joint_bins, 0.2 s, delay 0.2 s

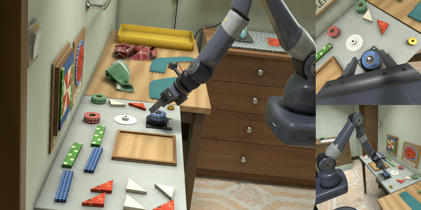R joints -7 51 101 -98 25 -48, 573 -33 68, 53 -35 -77, -55 -83 0, 70. Torso joints 541. Base. Camera 728 1629 736, -9 -93 -37, -99 5 11

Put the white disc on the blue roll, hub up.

133 143 98 179 123 65 163 128 128 128 128
